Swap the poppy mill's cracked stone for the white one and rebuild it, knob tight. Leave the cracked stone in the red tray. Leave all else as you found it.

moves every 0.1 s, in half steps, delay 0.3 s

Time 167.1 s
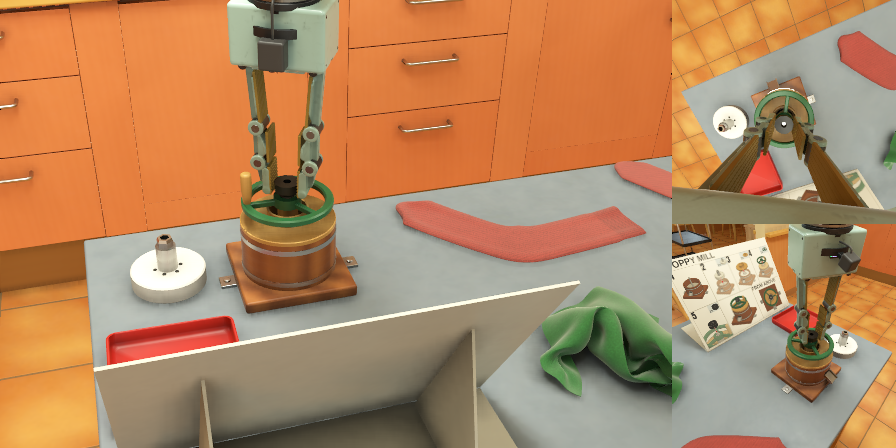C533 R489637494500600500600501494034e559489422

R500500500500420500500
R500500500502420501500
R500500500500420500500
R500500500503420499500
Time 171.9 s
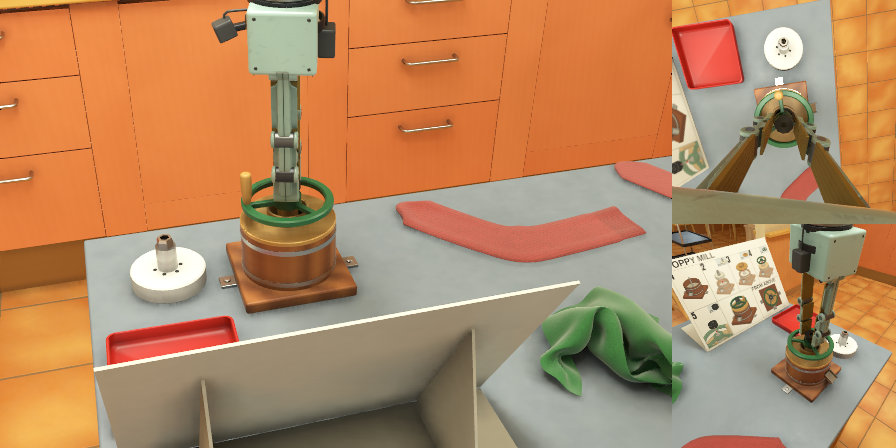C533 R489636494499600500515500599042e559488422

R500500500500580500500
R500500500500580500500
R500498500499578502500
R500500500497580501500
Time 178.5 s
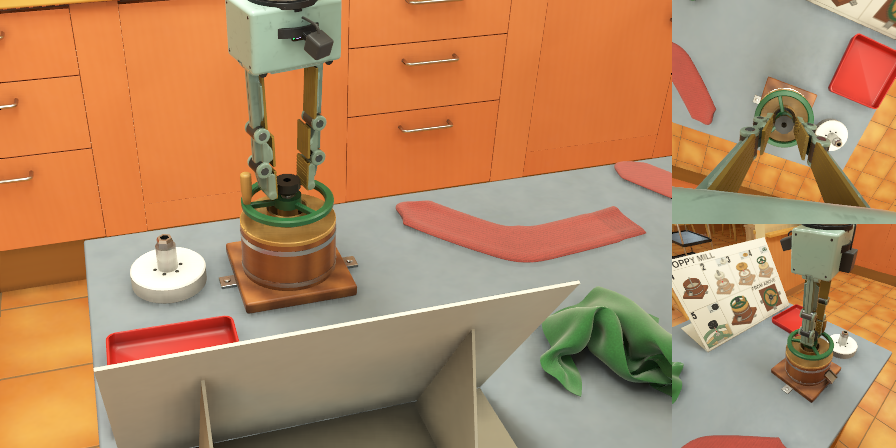C533 R489636494500600500413500451042e559488422

R500500500499578502500
R500500500500582500500
R498500499500580500500
R498500499500580500500
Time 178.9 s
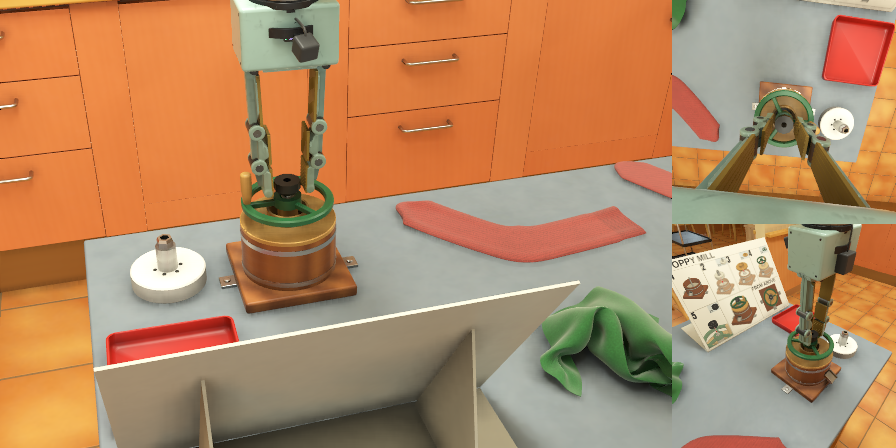C533 R489636494499600500401499489042e559488422

R500500500498580499500
R500500500498580499500
R500500500500580500500
R500500500500580500500
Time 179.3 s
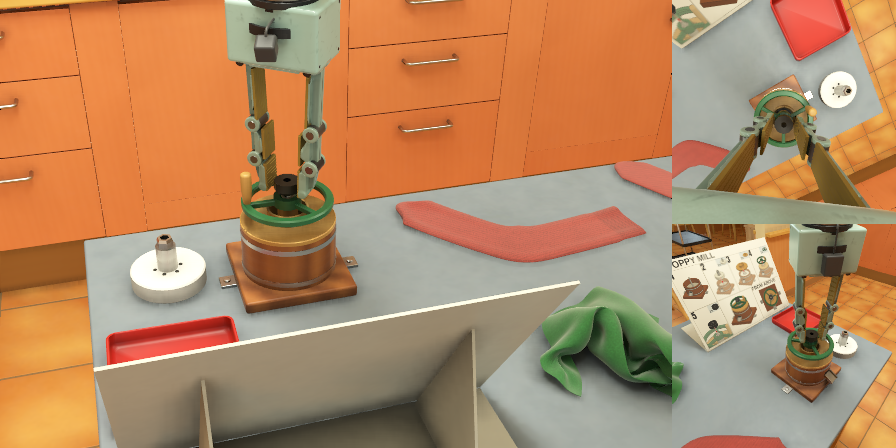C533 R489636494500600500412500548042e559488422

R500500500500578500500
R500502500500580500500
R501500498499580502500
R500500500499580502500
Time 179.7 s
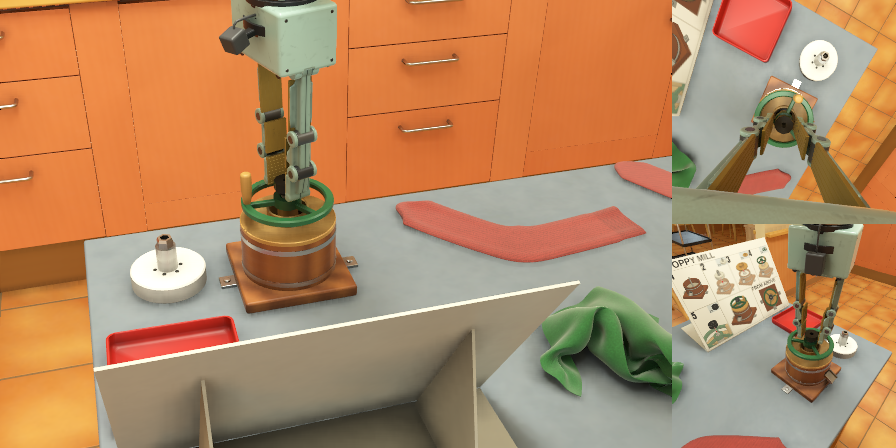C533 R489636494500600500456500590042e559488422

R502500501500580500500
R500500500500578500500
R500500500500578500500
R500500500500580500500
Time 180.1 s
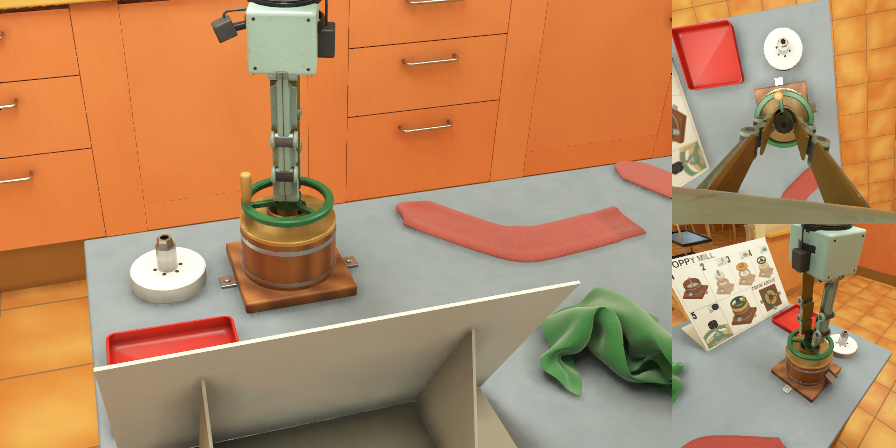C533 R489636494499600500516500599042e559488422

R498500499498580499500
R500500500497580501500
R500500500499580502500
R500500500500580500500
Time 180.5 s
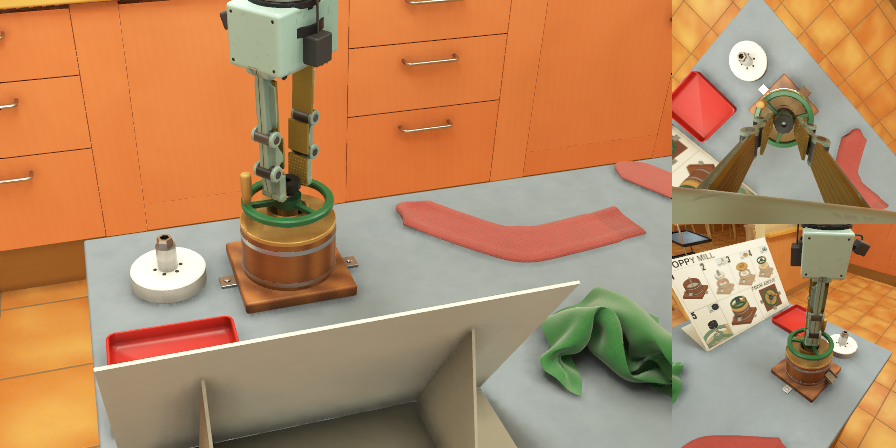C533 R489636494500600500569500572042e559488422

R500500500500580500500
R500500500500580500500
R500498500500580500500
R500500500500580500500
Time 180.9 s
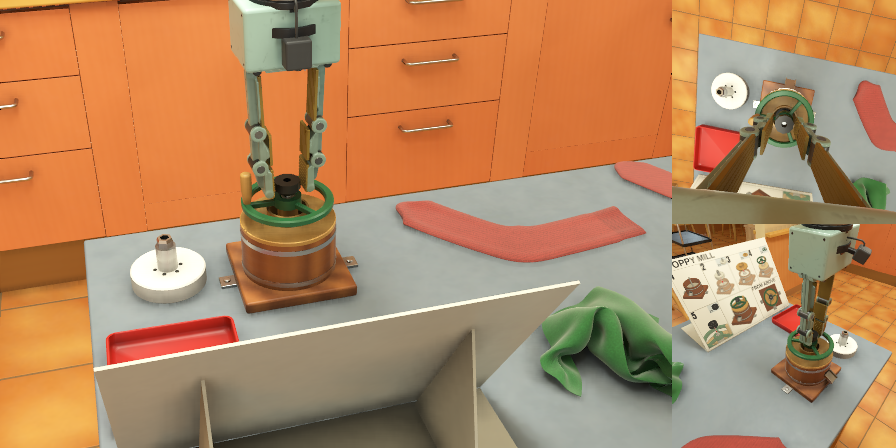C533 R489636494500600500598500520042e559488422

R500502500500578500500
R500500500499578502500
R500500500499580502500
R502500501498580499500
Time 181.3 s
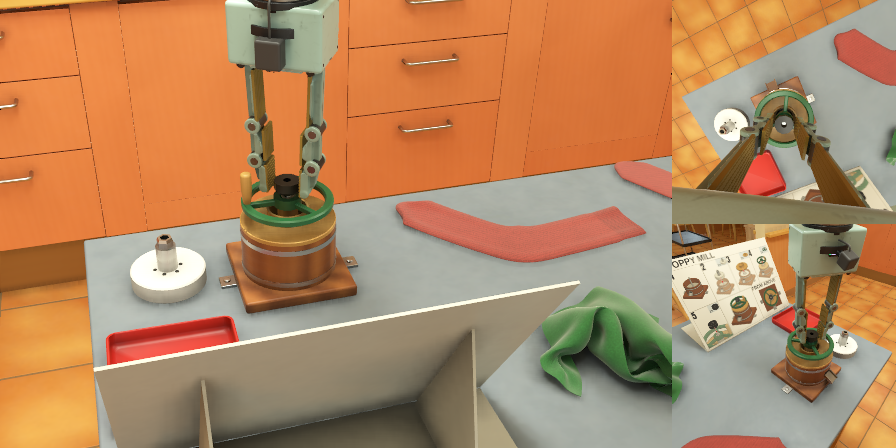C533 R489636494500600501592500460042e559488422

R500500500498580499500
R500500500500580500500
R500500500500574500480
R498500499500546500500
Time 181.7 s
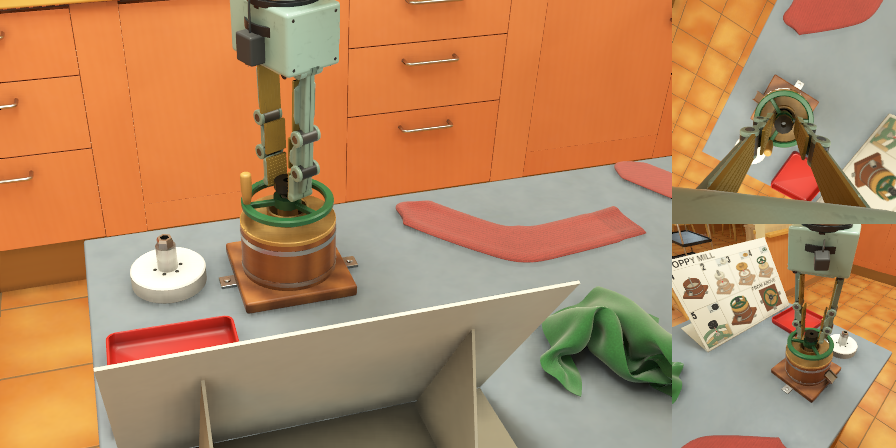C533 R489636494500600500552500415042e559488422

hold
hold
hold
hold
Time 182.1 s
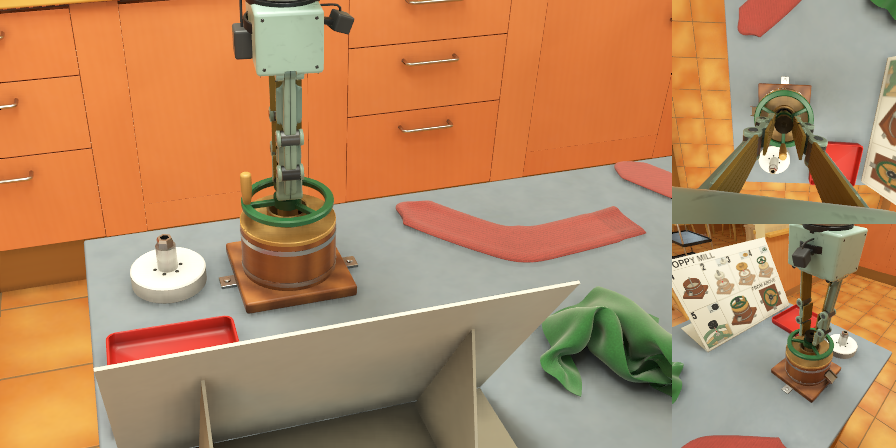C533 R489636494500600500519500402034e559489422

R500498500502466501500
R500498500502432501500
R500498500500420500500
R500498500500420500500
R500498500502420501500
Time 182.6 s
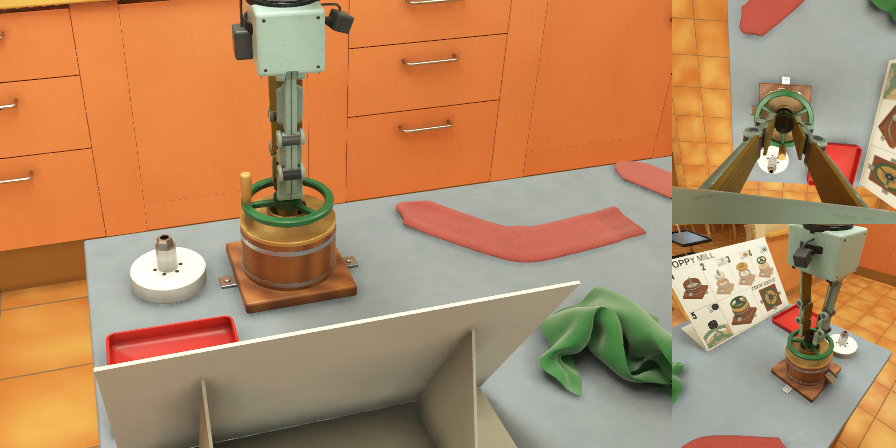C533 R489636494500600500536500407034e559488422

R500498500502420501500
R500498500500420500500
R500498500502420501500
R500498500502422501500
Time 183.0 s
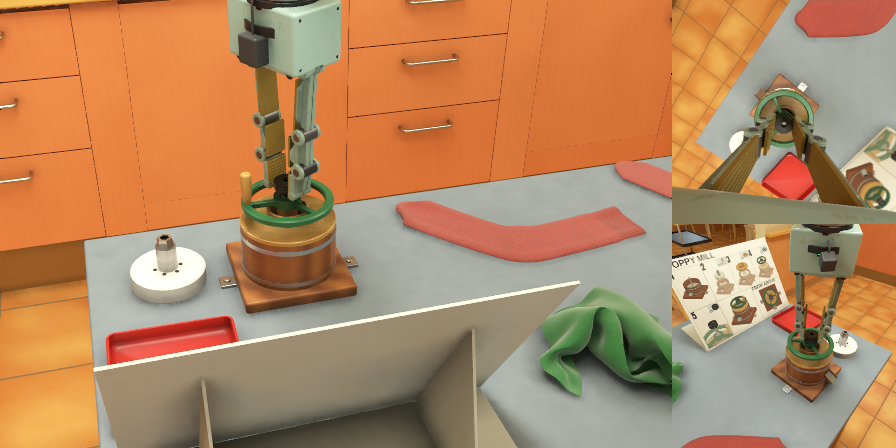C533 R489636494500600500583500444034e559488422

R500498500500420500500
R500498500500420500500
R500498500502420501500
R500498500502420501500
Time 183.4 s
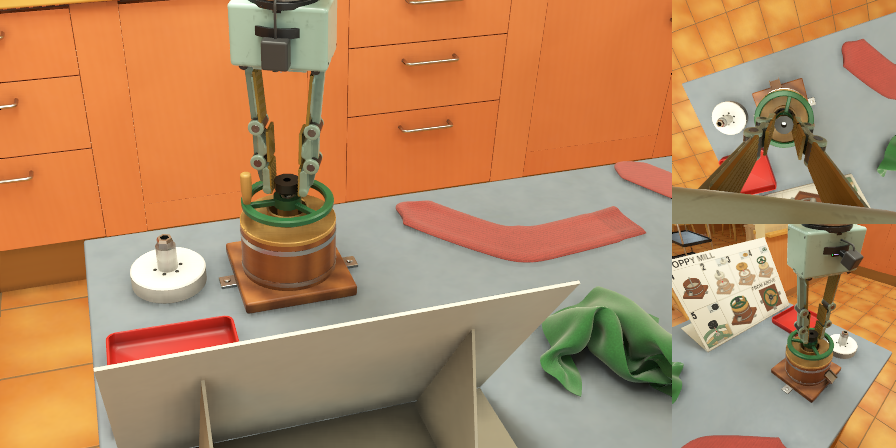C533 R489636494500600500600500501034e559488422

R500498500500420500500
R500498500500420500500
R500498500502420501500
R500498500502420501500
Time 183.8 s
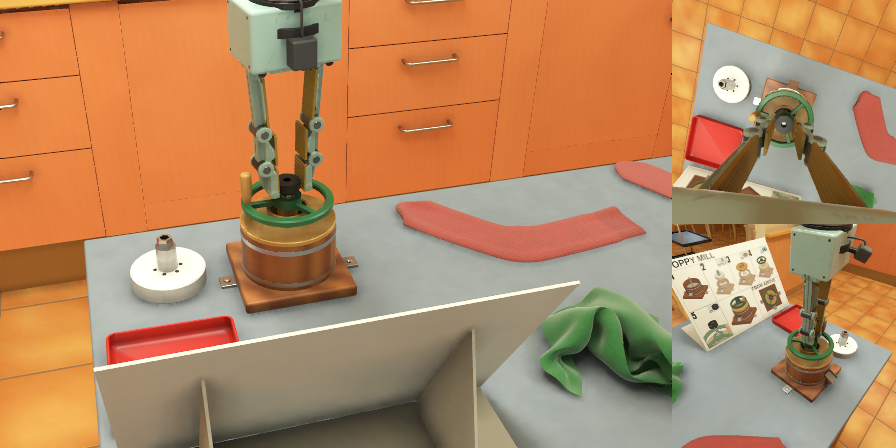C533 R489636494499600500581500559034e559488422

R500498500501420498500
R500498500501420498500
R500496500503420499500
R500496500502420501500
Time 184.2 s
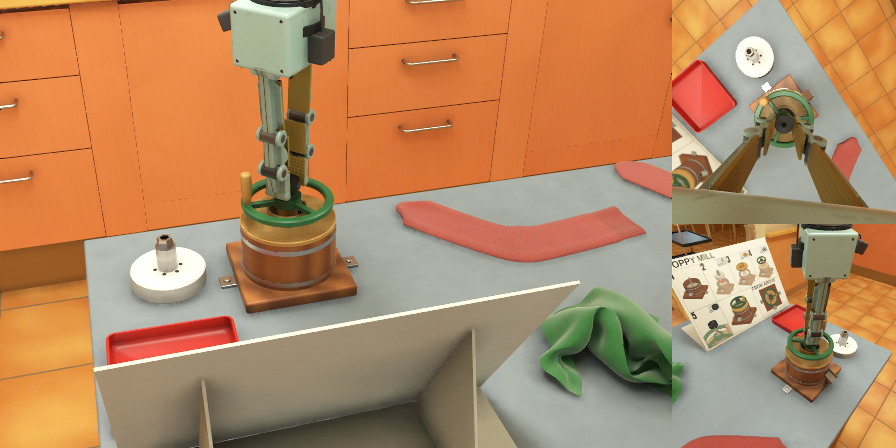C533 R489636494499600500533500594034e559488422

R500496500502420501500
R500494500502420501500
R500494500502420501500
R500494500502420501500
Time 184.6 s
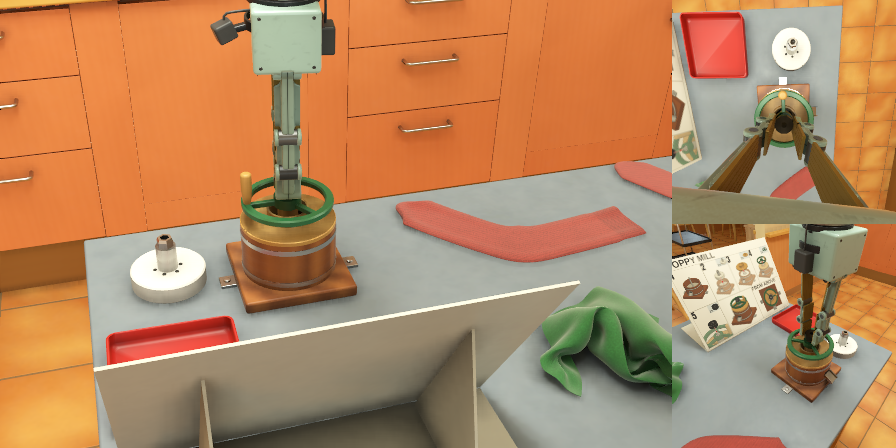C533 R489636494500600500473500596034e559488422

R500492500502420501500
R500492500502420501500
R500492500502422501500
R500492500502420501500
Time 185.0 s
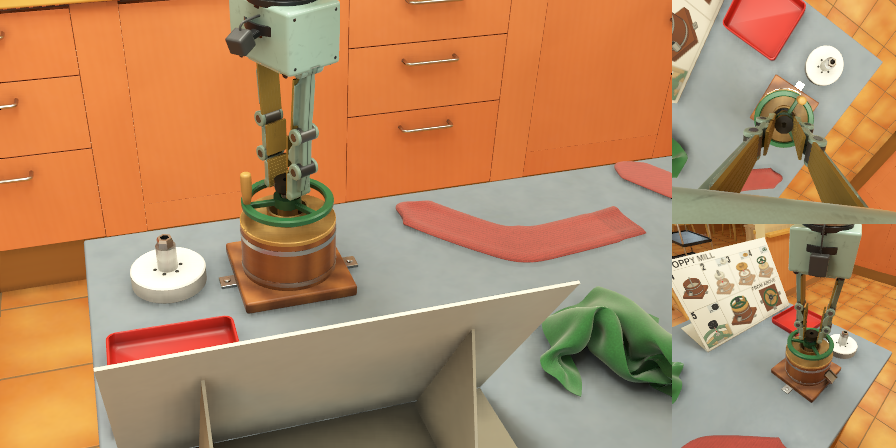C533 R489636494500600500423500563034e559489422

R500492500502420501500
R500492500502420501500
R501500498502420501500
R501504498500426500500
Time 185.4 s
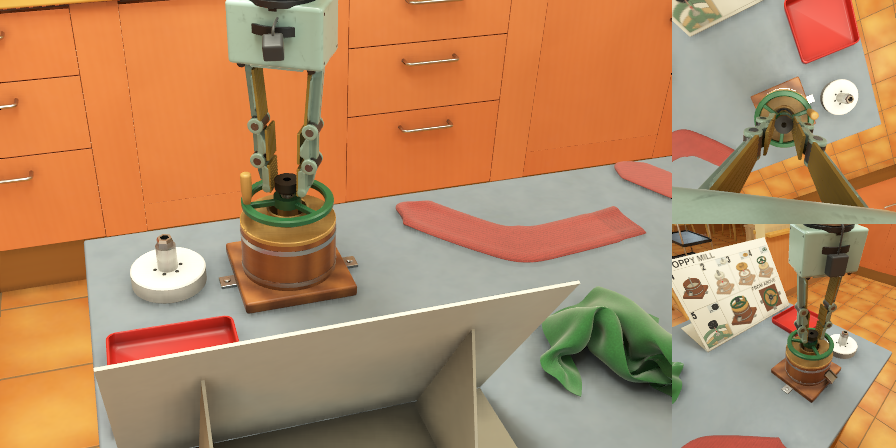C533 R489636494500600500400500507034e559488422

R501500498500454500500
hold
hold
hold
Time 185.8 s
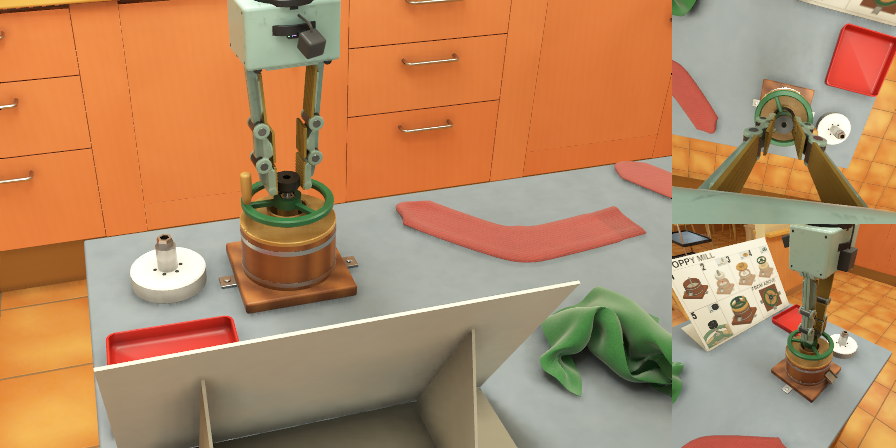C533 R489635494500600501412500453034e559488422

R500482500500504500500
R501460496500508500500
R501438484500518500500
R500432468498526499500
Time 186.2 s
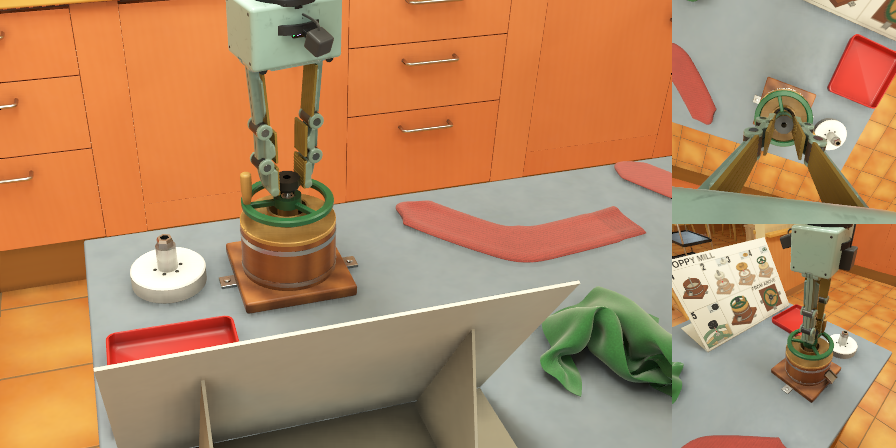C533 R489634494499600501412500452034e560487421

R501440446499534497500
R503462425499542497500
R503498413498548499500
R502530410498554499500
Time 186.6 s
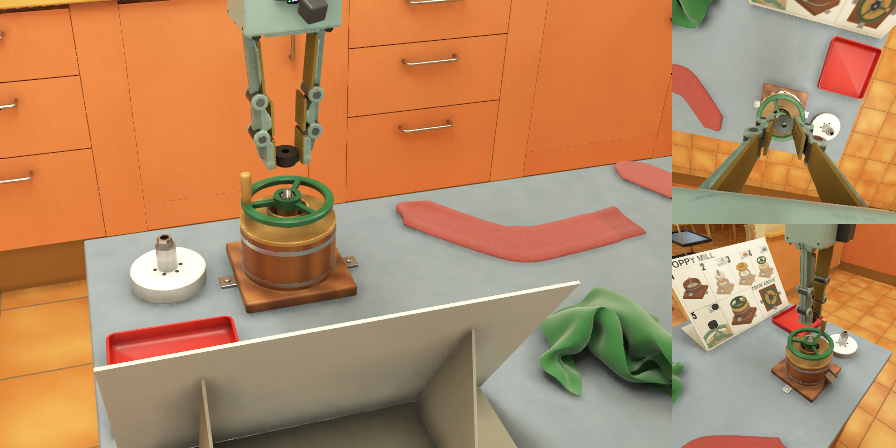C533 R489621487499600501405499469034e563478414

R501560418496558499500
R500576429496562499500
R502590442498564499500
R502594450497562501500
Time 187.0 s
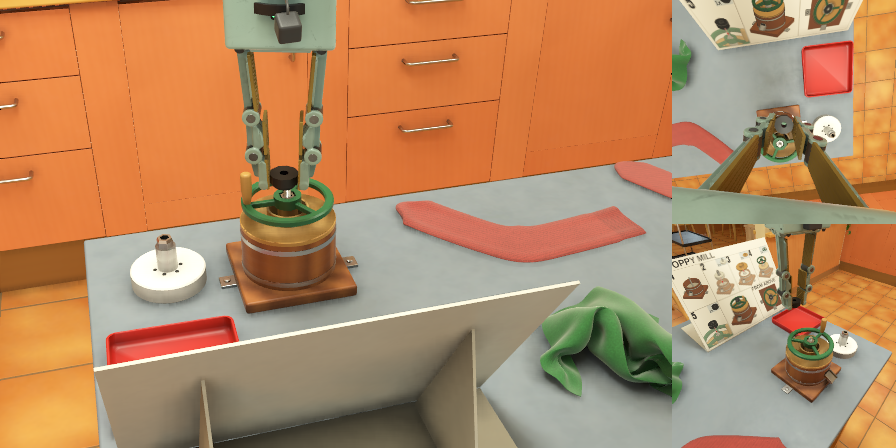C533 R490626468499600502400499510034e562471405

R500596460499556502500
R500590466499550502500
R500580473499540502500
R500566481499528502500
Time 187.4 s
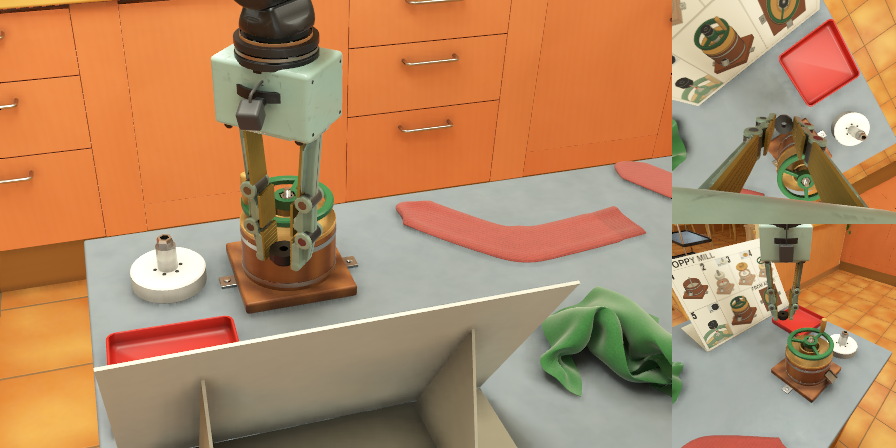C533 R490646457500600501415500553034e555478404

R502554486500520500500
R501542492500514500500
R500522494
hold
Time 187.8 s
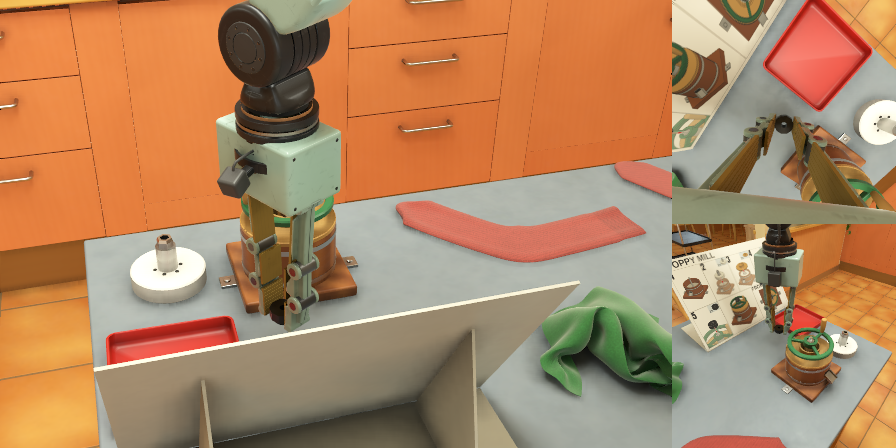C533 R490661453501600501431500572034e549485407

R500498500
hold
hold
hold
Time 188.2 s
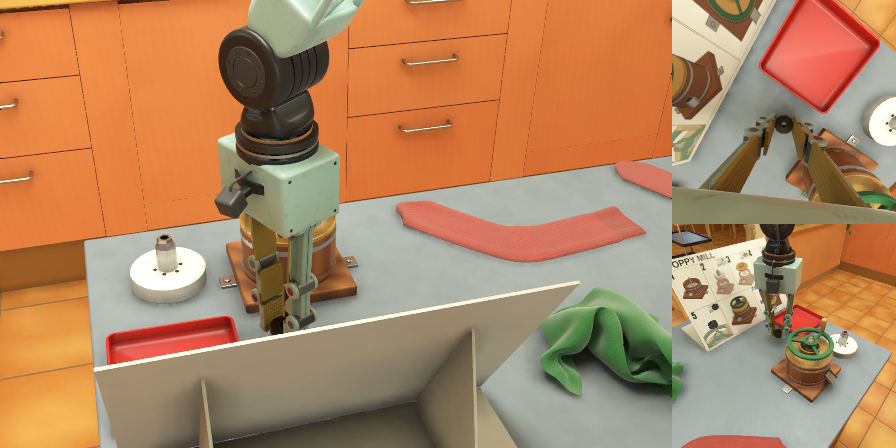C533 R490664452500600501433500574034e547486407

R501500498506500496500
R499504496516500484500
R498506493523500476500
R495508496526500473500
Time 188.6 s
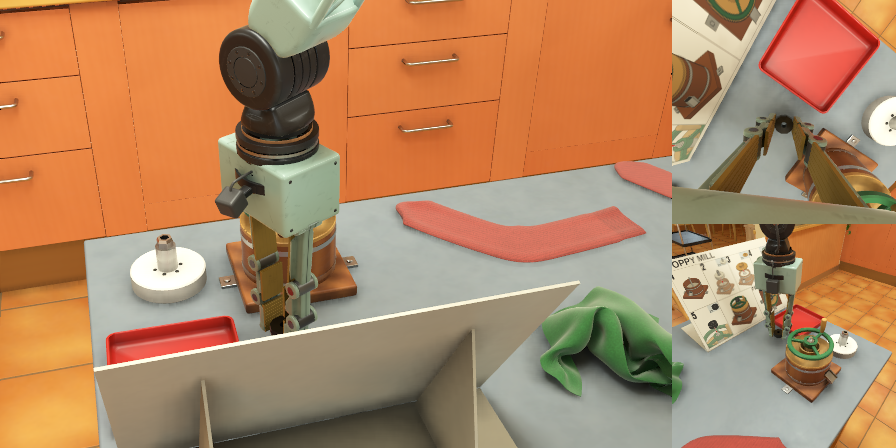C533 R490664452501600502432500574034e547487407

R496508499522500478500
R497510497515500486500
R498510499509500492500
R498510499
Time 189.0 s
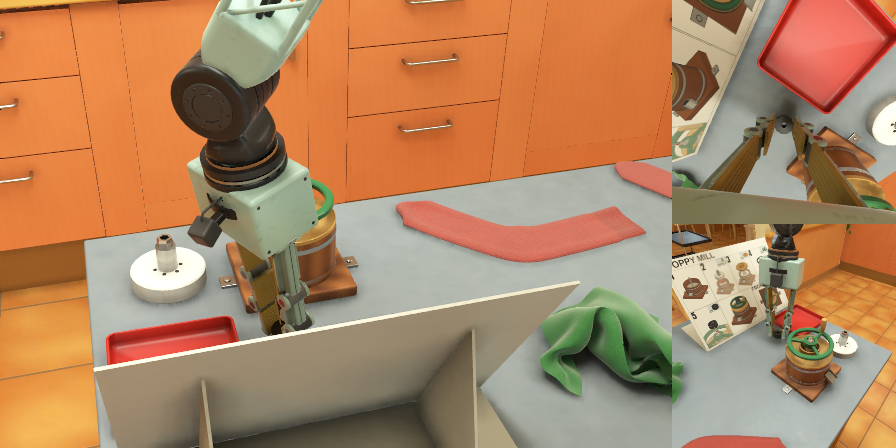C533 R490666451517597516433500574034e538491399

R500512500
R503512499
R500510500
R500510500
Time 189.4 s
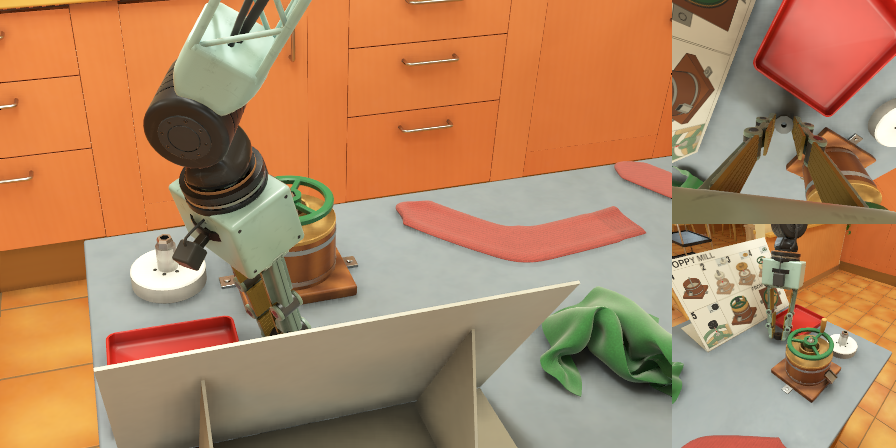C533 R489668451521596519433500574034e534494397

R500508500
hold
R500500500
hold
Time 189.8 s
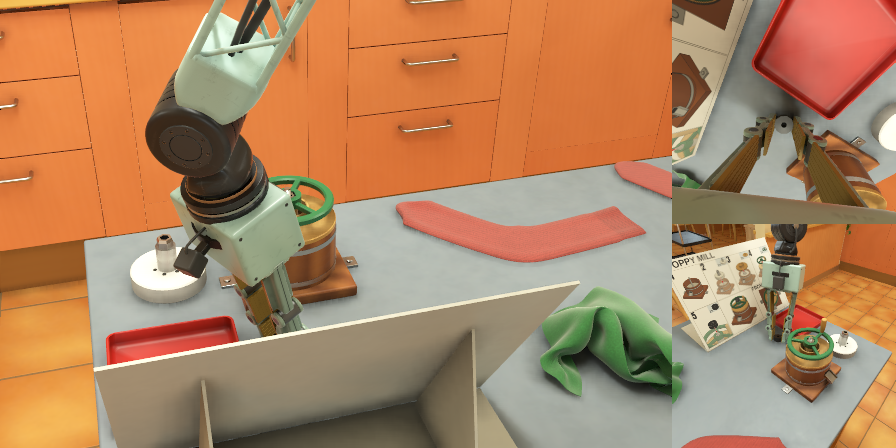C533 R489670451520596519433499574034e534495398

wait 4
R500500500500500500511
hold
hold
hold
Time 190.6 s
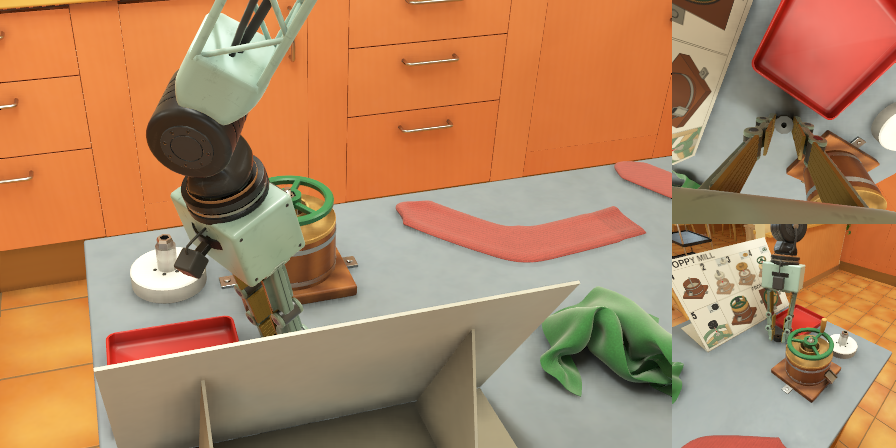C533 R489670451520596519433499574034e534495398

R500494500
R500476500501502503500
R500456500501508509500
R499436502503518518500
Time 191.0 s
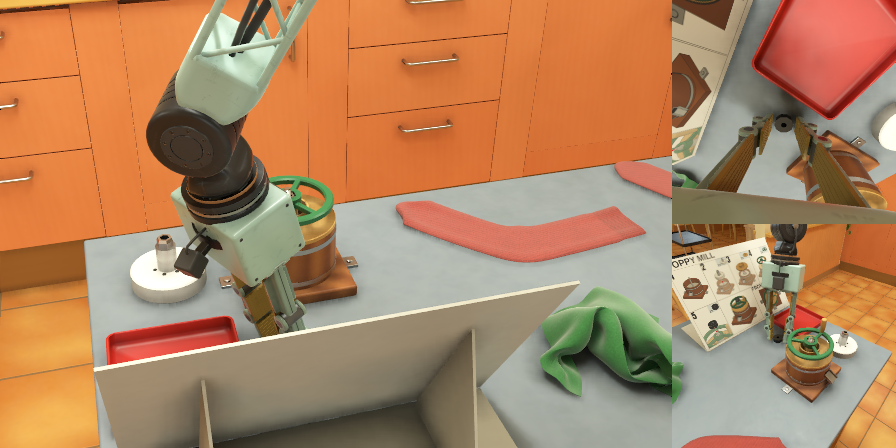C533 R489669451520596519433499574045e534495398

R500424506503528528504
R501410511503540541500
R500404519501548549523
R500404527500554552500
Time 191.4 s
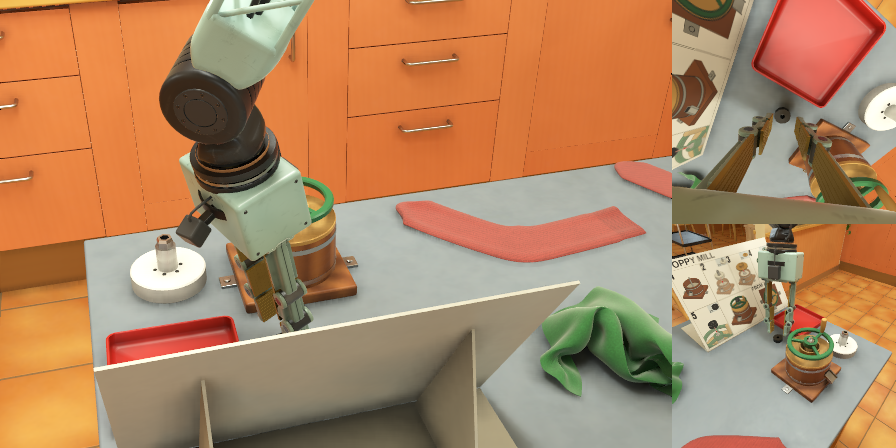C533 R489657451510597520443489582045e543482395

R500412534500556552536
R500424538498554550500
R500438544498550546533
R500448552498546544500
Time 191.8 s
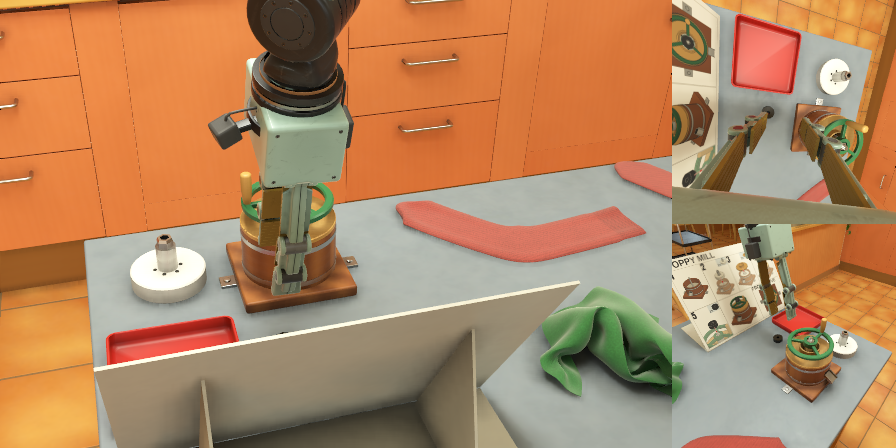C533 R489637457482595524486474595079e563464393

R500456559498546544535
R500466571498548544500
R499478580497548541522
R502494583498542537500
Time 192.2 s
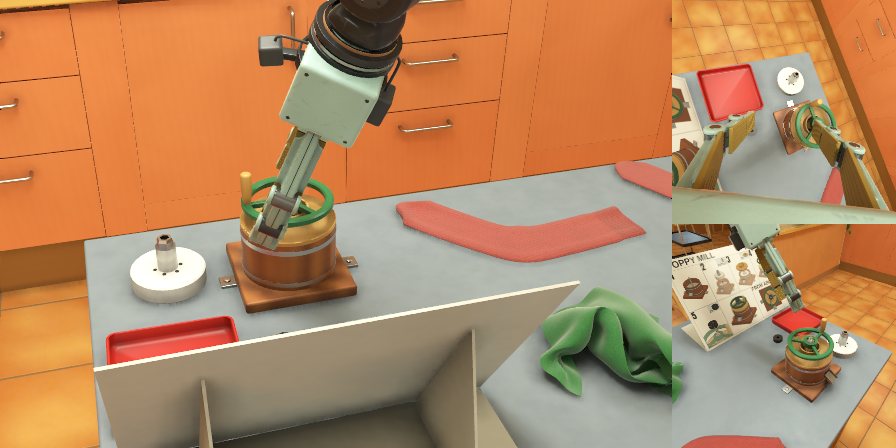C533 R489625468462586533530478593122e575457394

R502504578500536534500
R501512568500528525500
R500518552501520517500
R500518538503514511500
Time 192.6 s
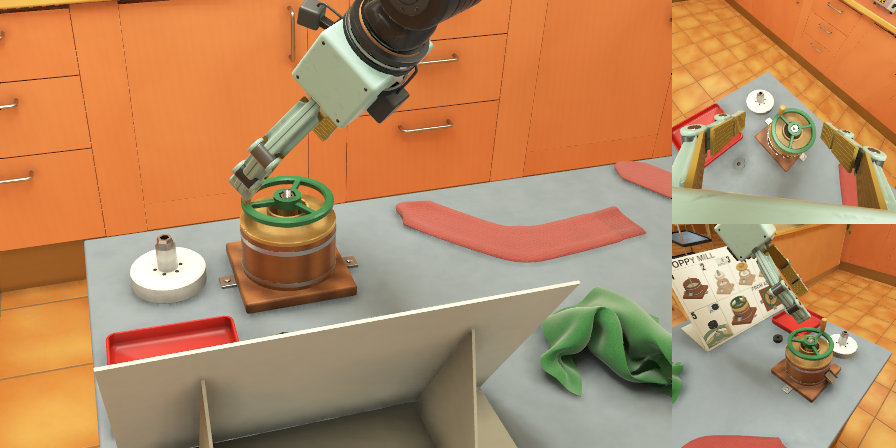C533 R489622485452576545562494578144e576460401

R501514523502508507500
R499506508503504503500
hold
R499500497
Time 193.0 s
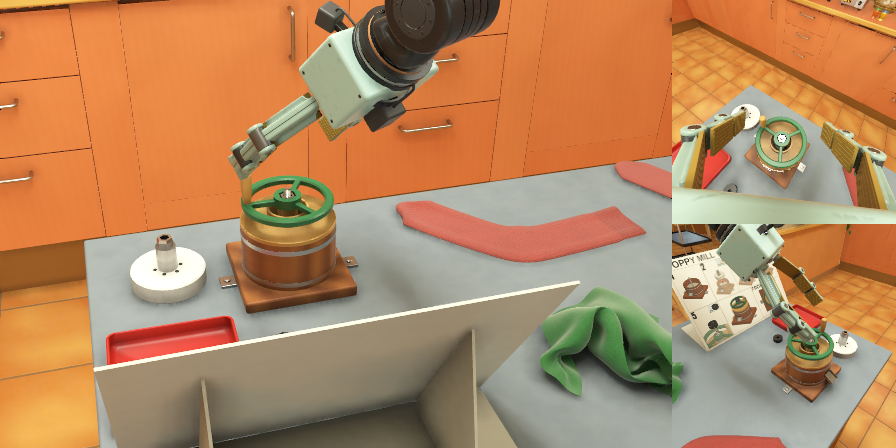C533 R489626494451571550571500570144e574465407

hold
hold
R498514499500504500500
R497530501498508499500
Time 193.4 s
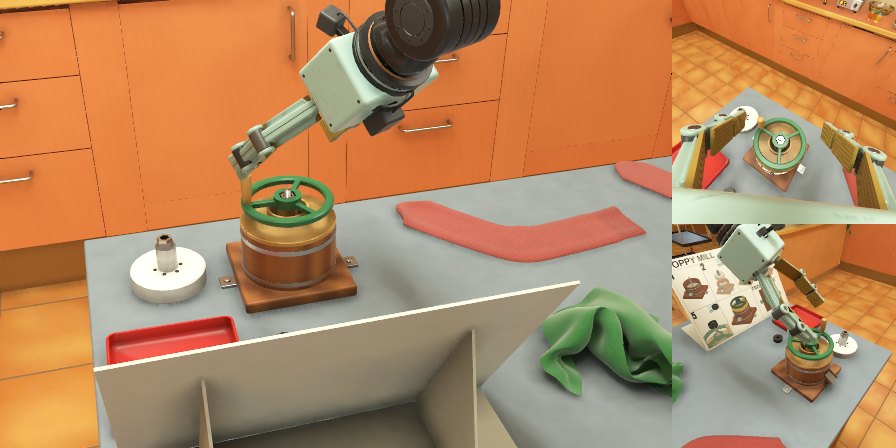C533 R489626494451571551572500570144e574465407

R496546501500508500500
R500554500500506500500
R500552500
R500544500
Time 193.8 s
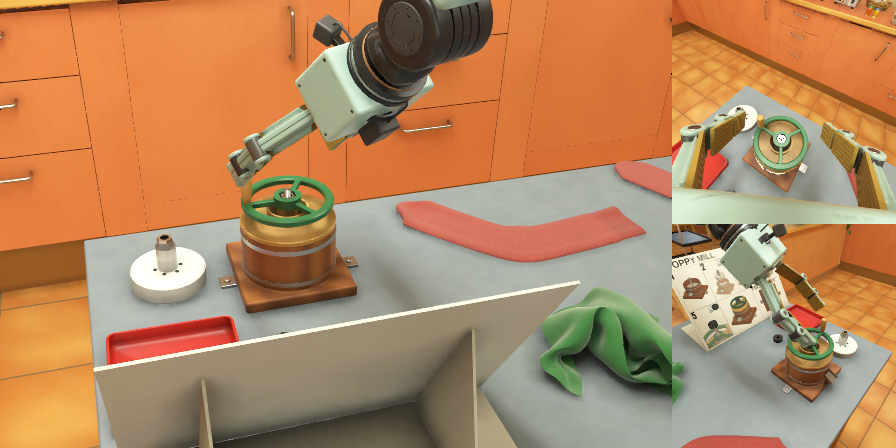C533 R489631494453571552574500567144e570468408

R501528498
R501520498
hold
R500502500
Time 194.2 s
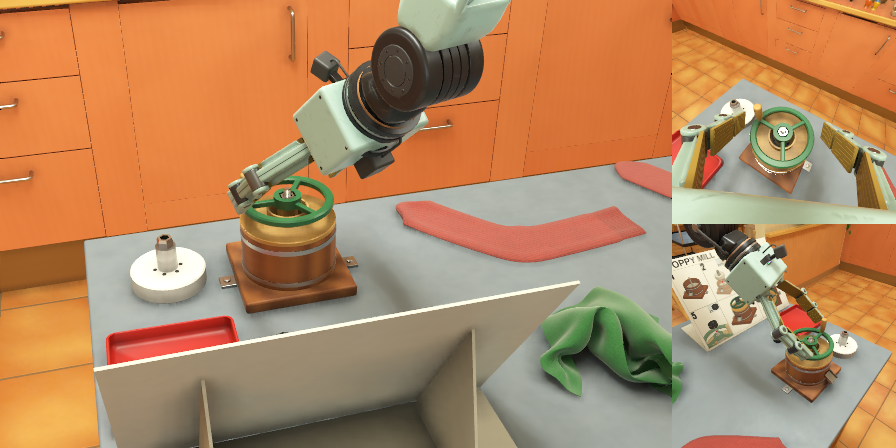C533 R489641494453571553575500566144e565475412

hold
R500500500500500500468
hold
hold
hold
